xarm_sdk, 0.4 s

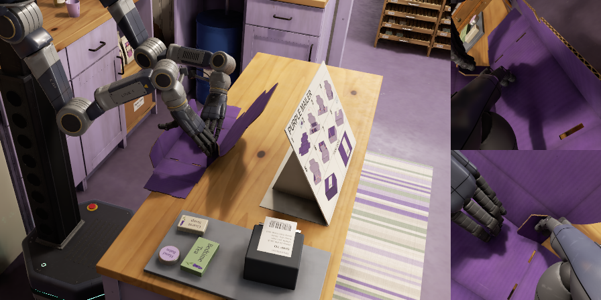R 509 -105 963, -32 5 -95, 95 7 -31, 96, tips 15 -36 106, 21 128 108, 4 131 108, -12 131 104, -31 125 83. L 534 50 897, 8 -1 -100, -2 100 -1, 96, tips 15 37 106, 20 -129 107, 3 -131 107, -13 -131 104, -30 -124 85. Base. Camera 983 -1215 1810, -24 77 -59, 94 33 4
right.set_servo_cartesian([509.4, -104.8, 963.5, -161.8, -4.2, 93.1])
right.set_gripper_position(850)
right.move_thumb(15.1, -36.3, 106.0)
right.move_index(21.5, 127.8, 107.6)
right.move_middle(4.3, 130.6, 107.8)
right.move_ring(-12.3, 130.9, 104.1)
right.move_little(-30.7, 125.2, 83.1)
left.set_servo_cartesian([533.5, 50.0, 896.6, -179.3, 4.7, -178.7])
left.set_gripper_position(850)
left.move_thumb(15.2, 36.8, 106.0)
left.move_index(20.1, -128.5, 106.8)
left.move_middle(3.2, -131.3, 107.2)
left.move_ring(-12.7, -130.7, 104.5)
left.move_little(-30.4, -124.2, 84.5)
base.move(0.0, 0.0, 0.0)

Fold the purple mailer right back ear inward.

right.set_servo_cartesian([520.0, -99.3, 958.1, -161.9, -4.4, 93.4])
right.move_thumb(14.4, -36.2, 106.2)
right.move_index(23.4, 129.9, 107.0)
right.move_middle(4.4, 130.6, 107.8)
right.move_ring(-12.1, 131.1, 104.3)
right.move_little(-30.3, 124.8, 83.5)
left.set_servo_cartesian([533.6, 51.8, 884.6, -179.9, 3.9, -178.8])
left.move_thumb(9.9, 33.0, 109.6)
left.move_index(19.8, -127.6, 107.3)
left.move_middle(3.3, -118.1, 114.2)
left.move_little(-30.3, -125.0, 83.1)
